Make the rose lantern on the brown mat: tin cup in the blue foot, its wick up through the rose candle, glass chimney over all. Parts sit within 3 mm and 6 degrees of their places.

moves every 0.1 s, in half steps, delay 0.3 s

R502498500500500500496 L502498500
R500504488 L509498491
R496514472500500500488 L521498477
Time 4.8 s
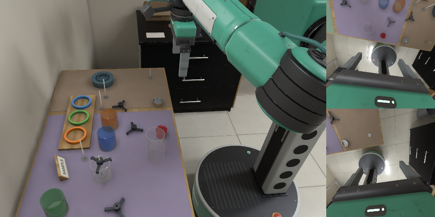C541 R517605517501600500489500599110e548564603 L514598410500600501490499599110e553555326

R489526447 L537500459
R484538423500500500490 L551500441
R482548408 L557500430
R479552402500500502490e423502421 L559498430
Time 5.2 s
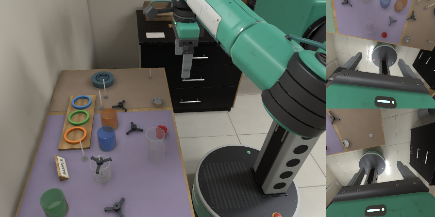C541 R516607514501600500489500599097e545564601 L516598407500600501490499599110e555555324

R479554402 L560498432e580516451
R479556404498500502490 L560498434e585516455
R480560408 L560498434
R478564410498500500493 L560498434
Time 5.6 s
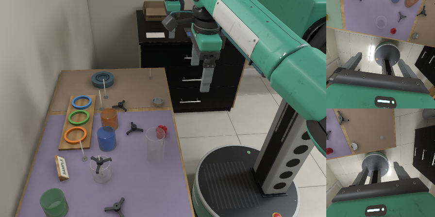C541 R511617497501600501489499599077e530564587 L526598395500600501490499599110e569559313

R478570412 L560498432
R481574418 L560498434
R483580428 L560498434
R486586437 L560498436
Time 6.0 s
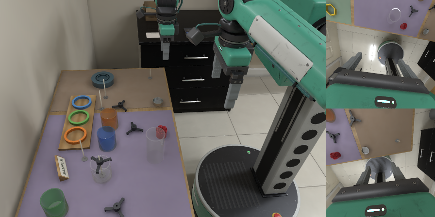C541 R507630477501600501489499599060e517569569 L539598380500600501490499599110e588564303

R488586451498500502500 L557498440
R492578469e489536461 L552498447
R496560486e495528476 L539498459e563522500
R498542496 L527498472
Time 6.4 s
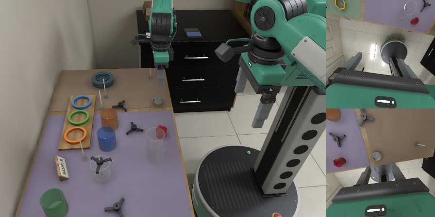C541 R502650459501600501489500599060e509579552 L553598363500600501490499599110e610572298

R500522500 L516496486
hold
hold
R500498502
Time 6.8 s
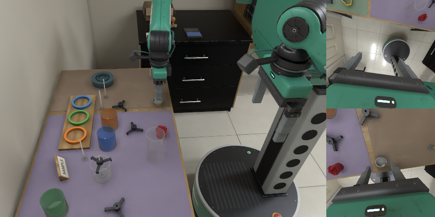C541 R501661455500600500489500599060e508585546 L560598355499600501490499599110e625577298

hold
L502498504
R502496504 L503496506
hold
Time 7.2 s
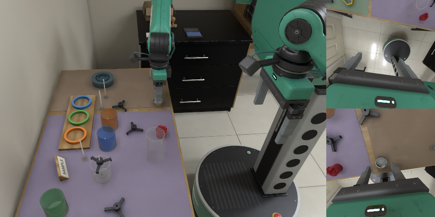C541 R501662455500600500489500599060e508586546 L560598354500600501490499599110e626578298

hold
R502500504500500500496
R504512503
R505528505500500500494
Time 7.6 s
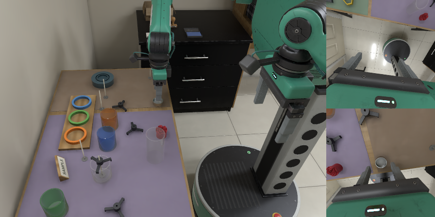C541 R501662455500600500489500599060e508586546 L560598354500600501490499599110e626577298

R504536503
R502536504
R502530504
R502520502
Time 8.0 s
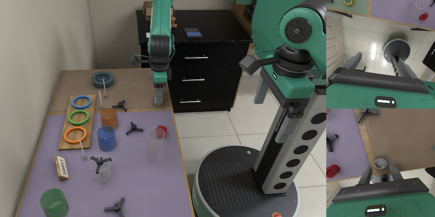C541 R502665456500600500489500599053e508588546 L560598354500600501490499599110e626577298

hold
R502500502500500502497
R501498504500500502486
hold
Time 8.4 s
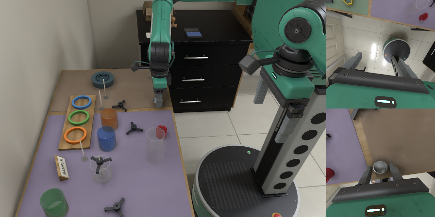C541 R502672456500600500489500599053e508591546 L560598354500600501490499599110e626577298

hold
R502498502
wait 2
R500482502500500500497
R497464504
R479442513
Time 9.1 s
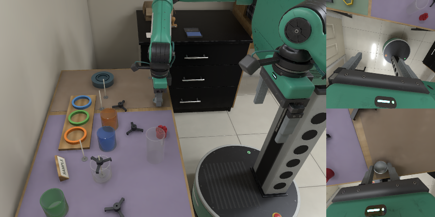C541 R502672456500600500489500599042e508591545 L560598354500600501490499599110e626577298

R463434523
R440442536
R421460547
R412478552
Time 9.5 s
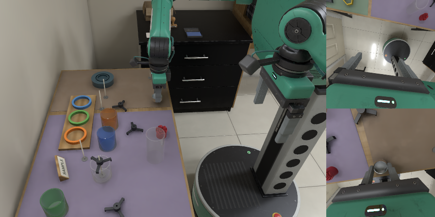C541 R500665457500600500489500599042e508588547 L560598354500600501490499599110e626577298

R410490554
R408496554
R408498554
R410502552
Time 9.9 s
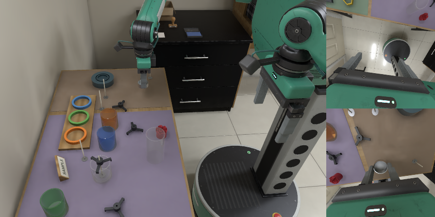C541 R484656466500600500489500599042e510583554 L560598355500600501490499599110e626577298

R410504552
R412508552
R416510549
R429516542
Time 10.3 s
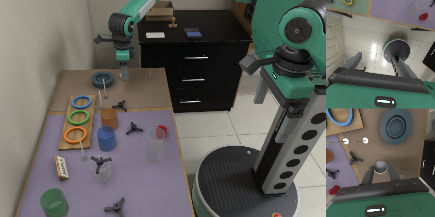C541 R464656477500600500489500599042e511583556 L560598354500600501490499599110e626577298

R444520534
R466522521
R485518510
R497510504
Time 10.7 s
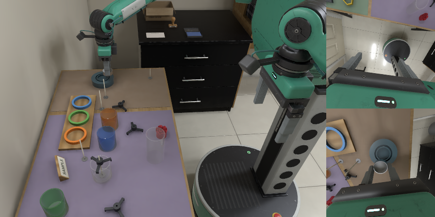C541 R447659487500600500489500599042e510586553 L560598354500600501490499599110e626577298

R501502504
hold
hold
R502504498
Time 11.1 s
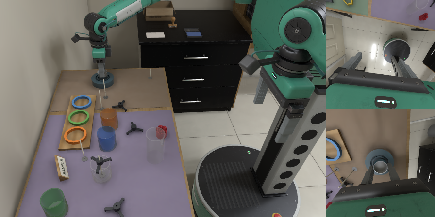C541 R442663490500600500489500599042e509588551 L560598354500600501490499599110e626577298

R501512496
R501514496
R502510500
R502508502
R502510502
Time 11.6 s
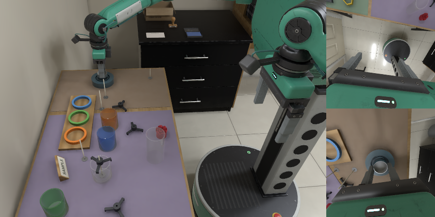C541 R441664489500600500489500599042e509589551 L560598354500600501490499599110e626577298

hold
hold
hold
R500498502500500500511
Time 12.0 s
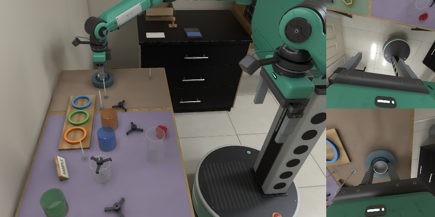C541 R442667489500600500489500599042e509590550 L560598355500600501490499599110e626577298

hold
hold
hold
hold
